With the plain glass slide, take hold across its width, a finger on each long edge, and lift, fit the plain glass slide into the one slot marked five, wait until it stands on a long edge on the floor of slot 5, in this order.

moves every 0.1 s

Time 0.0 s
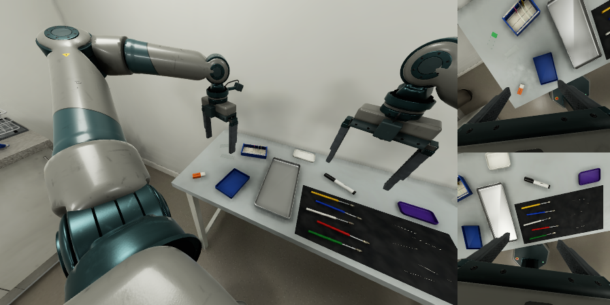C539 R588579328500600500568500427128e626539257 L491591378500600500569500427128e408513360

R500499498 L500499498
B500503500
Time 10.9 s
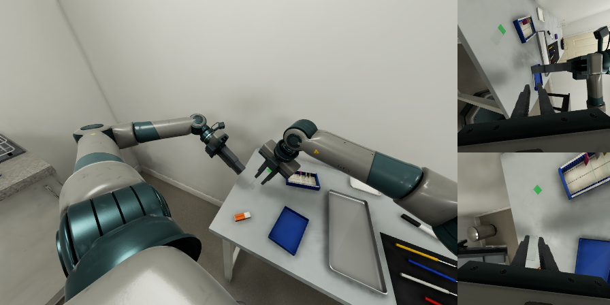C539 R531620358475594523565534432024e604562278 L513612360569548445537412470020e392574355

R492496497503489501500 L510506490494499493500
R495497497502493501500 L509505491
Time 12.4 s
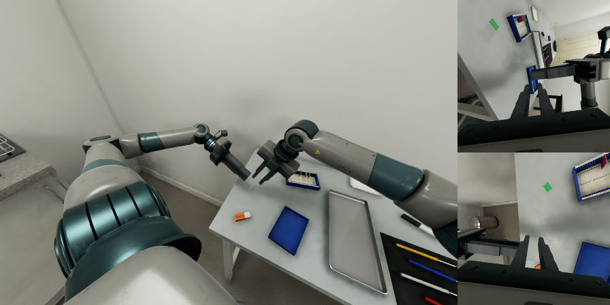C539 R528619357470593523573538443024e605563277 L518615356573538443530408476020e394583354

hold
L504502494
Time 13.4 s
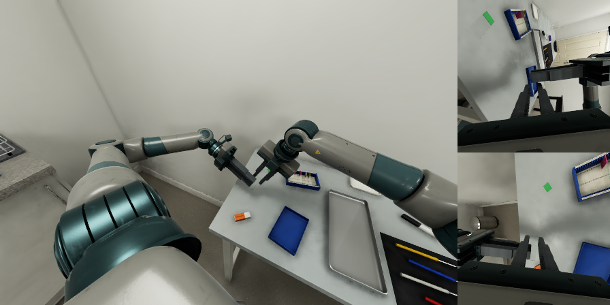C539 R528619357470593523573538443024e605563277 L523618351573538443530408477020e396587354

L500499498500500500480
hold
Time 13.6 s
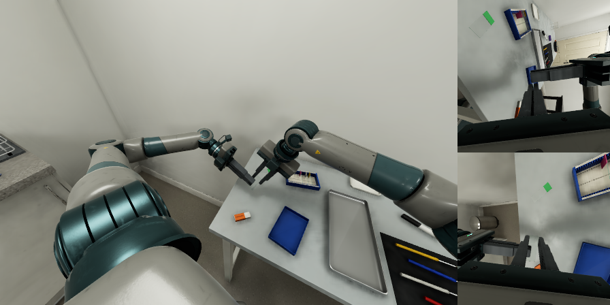C539 R528619357470592523573538443024e605563277 L523618351573538443530408477000e396587354

hold
hold
R500499499500500500520
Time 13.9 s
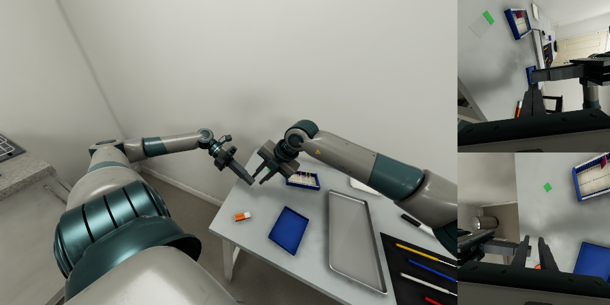C539 R528619357470592523573538443024e605563277 L523618351573538443530408477000e396587354

hold
hold
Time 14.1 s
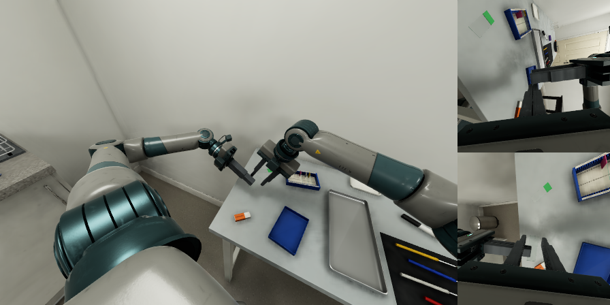C539 R528619357470593523573538443044e605563277 L523618351573538443530408477000e396587355

hold
R501494497
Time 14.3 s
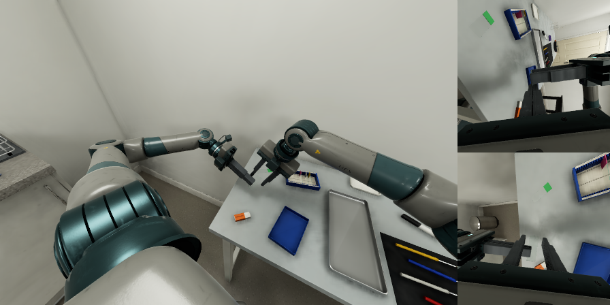C539 R528619357470593523573538443044e605563277 L523618351573538443530408477000e396587354

R504486495
R509475491 L502499499501500501500
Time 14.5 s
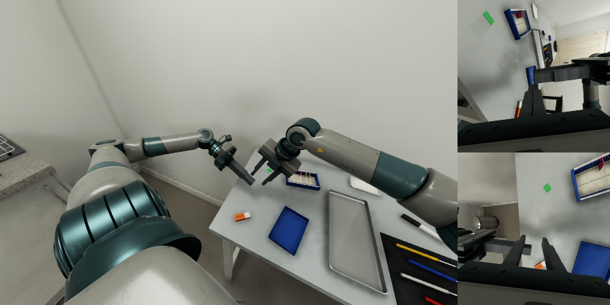C539 R529618357470593523573538443044e605562277 L523618351573538443530408477000e396587354

R514467487 L506500501502499504500
R519463482 L514502504504497508500
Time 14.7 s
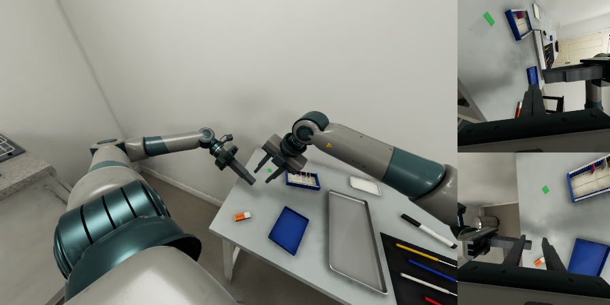C539 R531612355470593523573538443044e608559276 L524618351573540444532408476000e397587355

R525466477 L522503507507495512500e521508513
R528470473500499500500 L529504510509493515500e533515517
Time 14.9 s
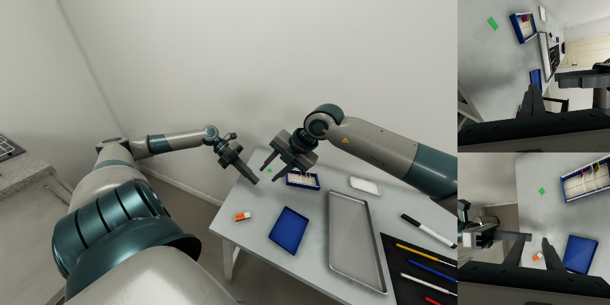C539 R537604350470592524573538443044e612556273 L529620353570549448541413473000e400587358

R530474471 L532504511510493517500e540517520
R530475470 L532504513510492518500
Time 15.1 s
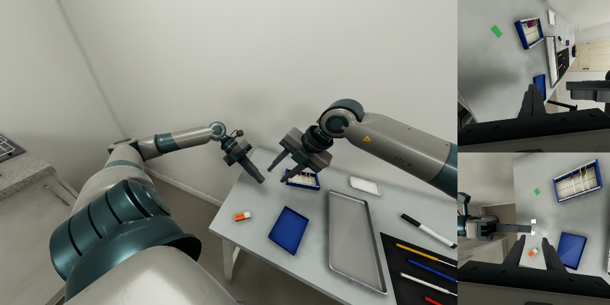C539 R542600345470592524573538444044e617553268 L535621355566560455552420470000e407590361

R530475470 L531503512510492518500
R530475470 L531503512510492518500
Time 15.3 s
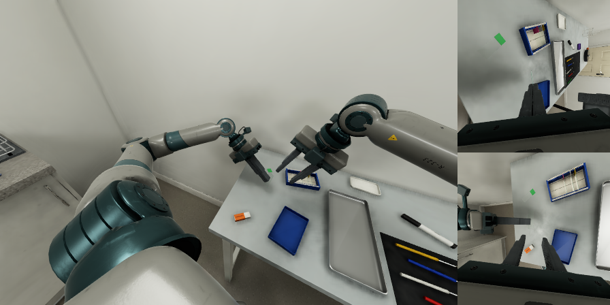C539 R548595340470592524573538444044e622551263 L540621358561569462562428468000e415592365

R530475470 L530503512511493518500
R529477472 L530503513511493518500
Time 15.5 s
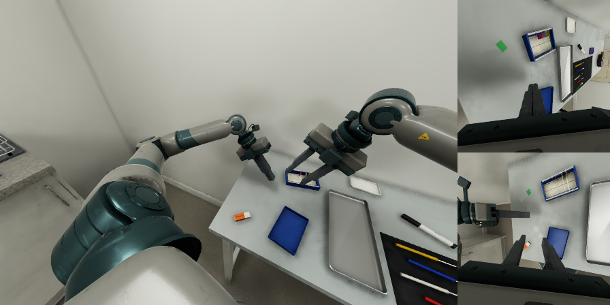C539 R553591335470592524573538444044e627549258 L546622360554578469571438467000e426593369

R527479474 L530503513511493517500
R522482478 L530502512510492517500
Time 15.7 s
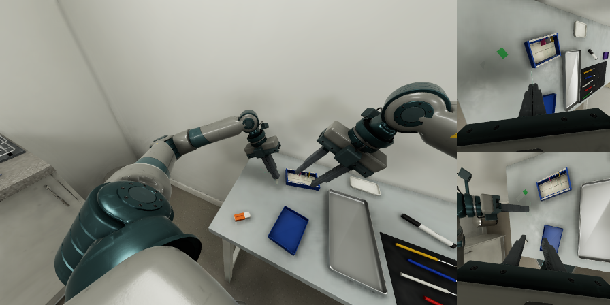C539 R558588330470592524573538444044e630547253 L551623363546585476579448466000e437594373

R517485482 L529502512510492518500
R511490487 L529501512510493518500
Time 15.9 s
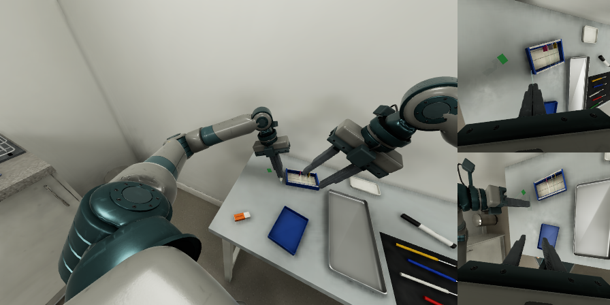C539 R561585328470592524573538444044e633546249 L556624366537591483586459468000e449594375

L529501512511493518500
L529501512511493518500e568484504
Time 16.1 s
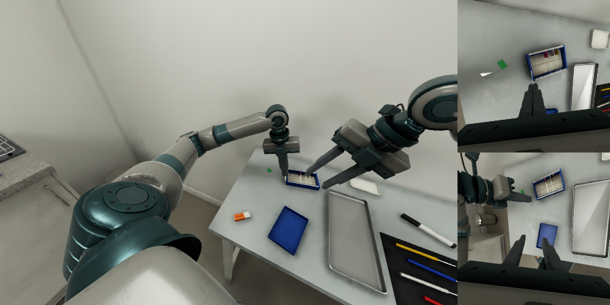C539 R562584327470592523573538444044e633546248 L562624368527596490591471469000e462592377

L529500511511493518500e564472504
L527500511510493516500e557466503
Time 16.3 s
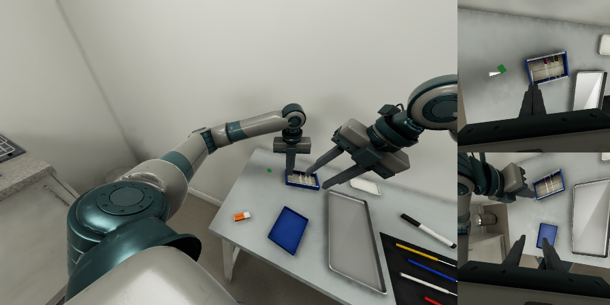C539 R561585327470593523573538444044e633546248 L567625370516599497595484472000e474588378

L524500510509494514500e550465501
L518502507507495511500e539473499
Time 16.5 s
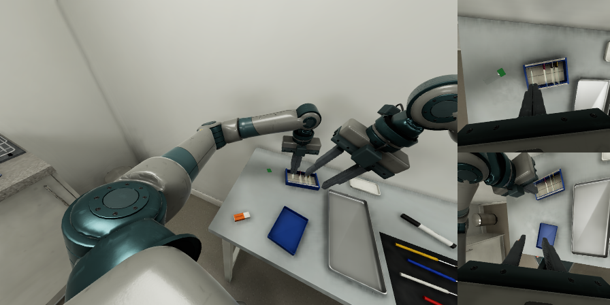C539 R561585327470593523573538444044e633545248 L571625372507600503597494475000e483581378

L512504504505497508500e527481498
L506506502503498504500e514488499
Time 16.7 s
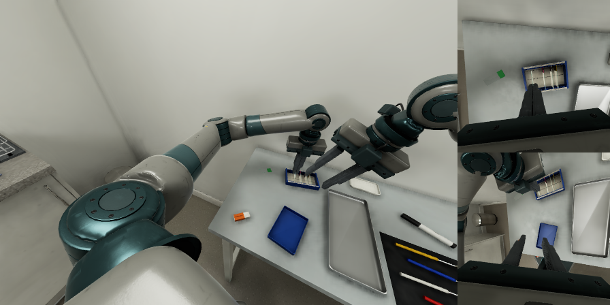C539 R561584327470593523573538444044e633545248 L573626373502600506597499477000e488577378

L502506501e505493500
L500505499e501495501
